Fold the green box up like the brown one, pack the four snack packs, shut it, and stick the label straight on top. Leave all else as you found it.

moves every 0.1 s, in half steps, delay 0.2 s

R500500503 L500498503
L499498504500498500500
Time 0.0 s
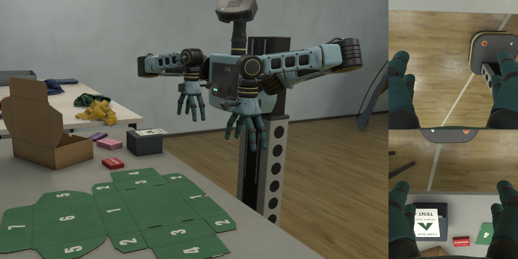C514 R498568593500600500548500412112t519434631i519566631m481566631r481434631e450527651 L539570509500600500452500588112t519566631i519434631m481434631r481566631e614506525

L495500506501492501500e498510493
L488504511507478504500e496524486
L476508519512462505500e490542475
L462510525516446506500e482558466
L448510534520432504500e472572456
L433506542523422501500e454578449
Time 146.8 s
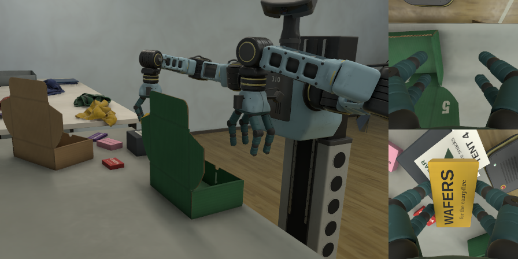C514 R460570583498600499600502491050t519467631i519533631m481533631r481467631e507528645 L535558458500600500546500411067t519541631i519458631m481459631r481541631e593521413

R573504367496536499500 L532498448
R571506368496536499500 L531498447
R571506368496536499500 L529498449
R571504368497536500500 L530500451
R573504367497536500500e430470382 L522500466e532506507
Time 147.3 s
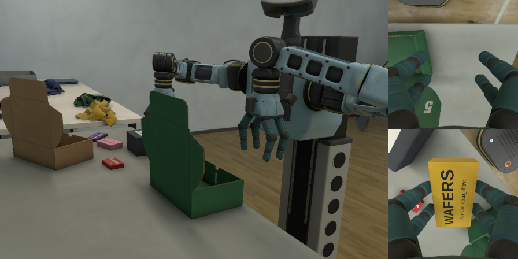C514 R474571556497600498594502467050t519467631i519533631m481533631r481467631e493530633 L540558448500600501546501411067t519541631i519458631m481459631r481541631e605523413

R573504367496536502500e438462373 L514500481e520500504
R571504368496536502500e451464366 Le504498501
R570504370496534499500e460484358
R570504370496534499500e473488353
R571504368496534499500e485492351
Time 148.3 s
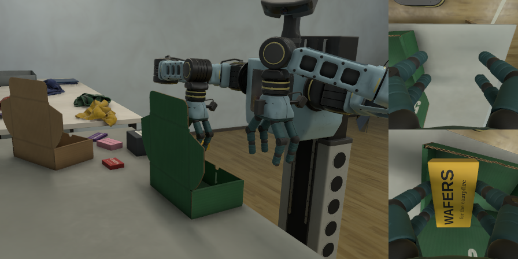C514 R501573503495600498568502427050t519467631i519533631m481533631r481467631e475525578 L544558442500600500546500411067t519541631i519458631m481459631r481541631e611524414

R542506428497518500500e562344427
R536520420497522500500e591324415
R526536416496524502500e606358407
R506562430496520502500e584428420
R489582455e547488440
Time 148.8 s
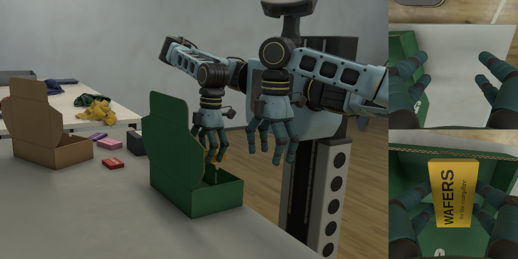C514 R510576487495600499557502418050t519467631i519533631m481533631r481467631e484507559 L544558442500600500546500411067t519541631i519458631m481459631r481541631e611524414

R482590478
R485588492
R493584496
R499576499t500503499i500495499m500495499r500505499e504532474
R500552500t500501500i500498500m500498500r500502500
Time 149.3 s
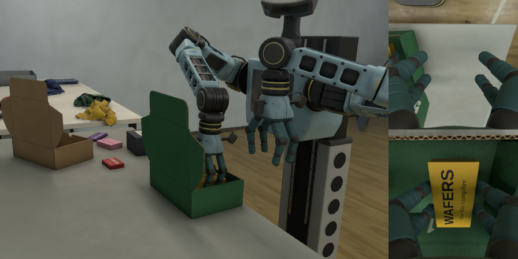C514 R509592479494600498551501414050t519467631i519533631m481533631r481467631e494502547 L543558442500600500546500411067t519541631i519458631m481459631r481541631e611524414

Rt500499500i500501500m500501500r500499500
Rt500497500i500503500m500504500r500497500
Rt500494500i500505500m500505500r500494500
R500500503t500492500i500508500m500508500r500492500
Rt500494500i500506500m500505500r500494500
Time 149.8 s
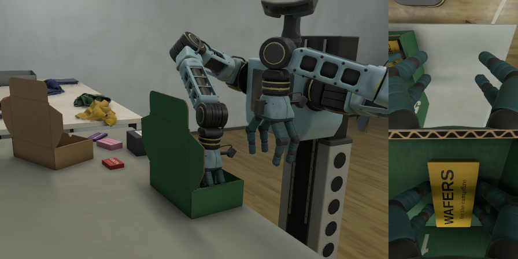C514 R509600478494600497551501414054t519465631i519535631m481535631r481465631e495506544 L544558442500600500546500411067t519541631i519458631m481459631r481541631e611524414

Rt500497500i500503500r500497500
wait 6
R499500504 L499498504
hold
hold
hold
L502498504
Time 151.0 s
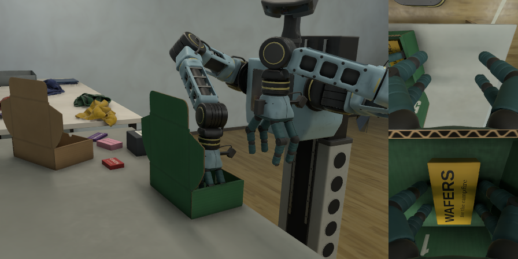C514 R508600479494600497551501414066t519459631i519541631m481541631r481459631e495506544 L543558442500600500546500411067t519541631i519458631m481459631r481541631e611524414

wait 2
R502462504
R506424505 L500498503
R512390511
R517380520t500495500i500505500m500505500r500495500
R503392545500490500500
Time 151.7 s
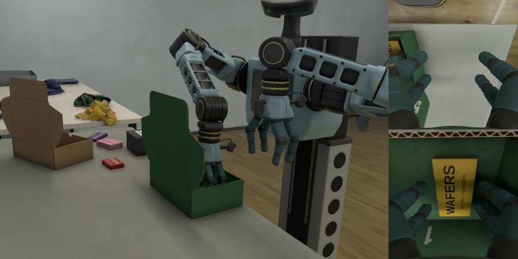C514 R509594479494600497551501414066t519459631i519541631m481541631r481459631e495503545 L543558442500600500546500411067t519541631i519458631m481459631r481541631e611524414

R482414572500480500500
R455444599501470499500
R438468616503464500500
R427482622503460500500
R425488624503458500500
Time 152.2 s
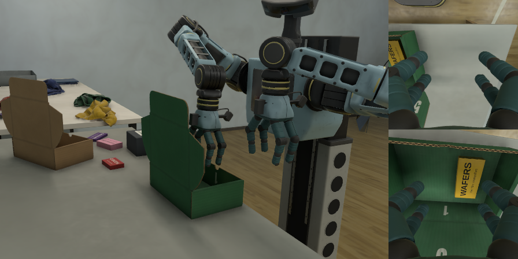C514 R506576490494600496560500420075t519454631i519546631m481545631r481455631e492492559 L543558442500600500546500411067t519541631i519458631m481459631r481541631e611524414

R425492624503458500500
R424492625506458500500
R424492625504458501500
R421492625504458501500
R421494622504458501500e511536630
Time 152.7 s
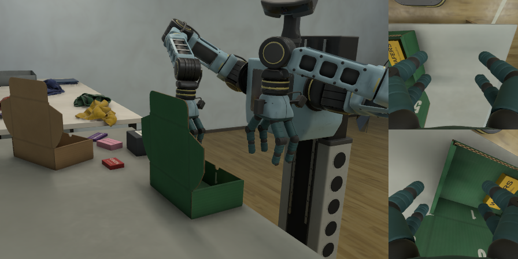C514 R491573514496600495580501440076t519454631i519546631m481545631r481455631e485493586 L543558442500600500546500411067t519541631i519458631m481459631r481541631e611524414

R418496623504456501500e517544622
R417498618504452501500e520556614
R411500616504450501500e521566604
R406502612506448500500
R402504611506446500500
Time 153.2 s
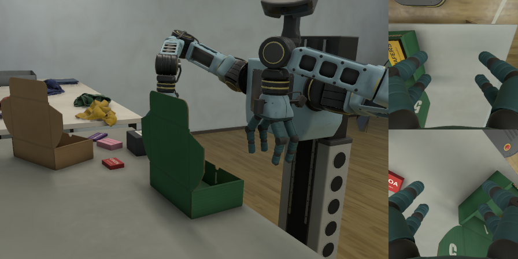C514 R475572538497600495595502468076t519454631i519546631m481545631r481455631e487501613 L543558442500600500546500411067t519541631i519458631m481459631r481541631e611524414

R400506610504446501500e522562560
R402506608504444501500e521552548
R402506608504444501500e519542538
R402506608504444501500e516528527
R400506607504444501500e511518518
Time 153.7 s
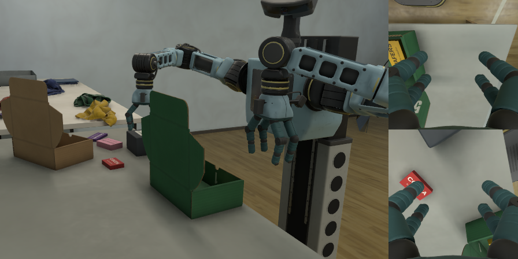C514 R455572559499600496600501505076t519454631i519546631m481545631r481455631e491514629 L543558443500600500546500411067t519541631i519458631m481459631r481541631e611524414

R399506608506444502500e503508505
R400506607506444502500
R400504607503446503500
R400504607503446503500
R400504607503444503500
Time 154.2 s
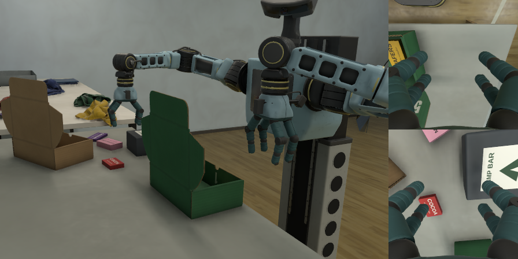C514 R435573580500600498591501542076t519454631i519546631m481545631r481455631e493518632 L543558443500600500546500411067t519541631i519458631m481459631r481541631e611524414

R402506608506444502500
R407504602506446502500
R432502574504462504500
R463502542503478503500
hold
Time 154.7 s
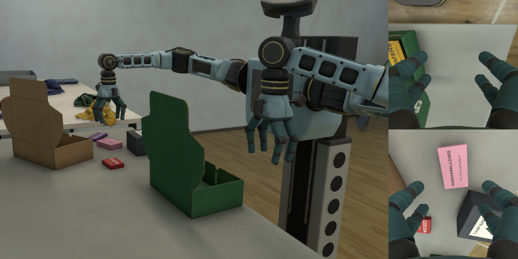C514 R415574601501600499569500572076t519454631i519546631m481545631r481455631e489518626 L543558443500600500546500411067t519541631i519458631m481459631r481541631e611524414

hold
R501498501
hold
hold
hold
hold
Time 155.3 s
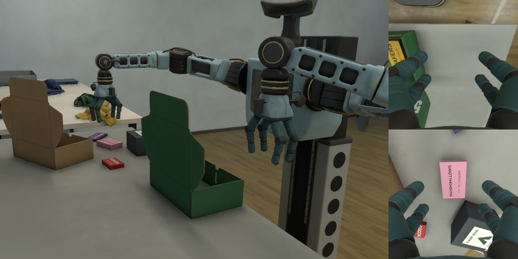C514 R412575605500600500564500576076t519454631i519546631m481545631r481455631e487518623 L543558443500600500546500411067t519541631i519458631m481459631r481541631e611524414

hold
R512542489500498500500
R522584482
R524612481e502528510
R519612487e499530504
R512604492e493534496
R508592497t500505500i500495500m500495500r500504500
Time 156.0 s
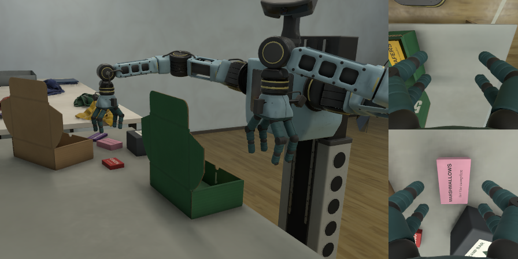C514 R415587602500600500564500577076t519454631i519546631m481545631r481454631e487521625 L543558443500600500546500411067t519541631i519458631m481459631r481541631e611524414

R504564498
Rt500505500r500504500
Rt500505500i500495500m500495500r500505500
Rt500505500i500495500m500495500
Rt500505500i500495500m500495500r500505500
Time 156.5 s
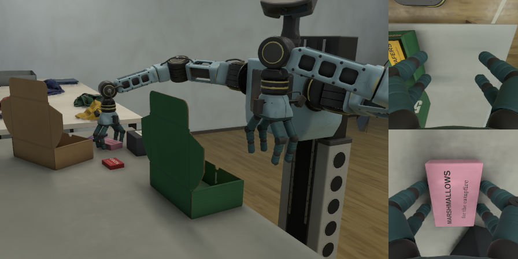C514 R415602601500600500564500577067t519459631i519542631m481541631r481458631e486526624 L543558443500600500546500411067t519541631i519458631m481459631r481541631e611524414

Rt500505500i500495500m500495500r500505500
Rt500505500i500495500m500495500r500505500
Rt500499500i500500499m500500499r500505500
Rt500502500i500496500m500496500r500503500
Rt500506499i500491499m500491499r500508499
Ri500490499m500490499
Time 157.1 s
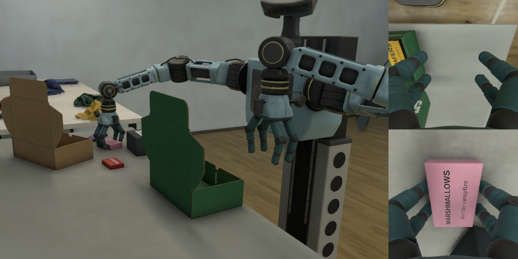C514 R416602602500600500564500577057t519464631i519537631m481537631r481463631e486526624 L543558443500600500546500411067t519541631i519458631m481459631r481541631e611524414

Rr500508499
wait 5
R503452500
R503406500
R503368500
R505358497
R520368480500510500500
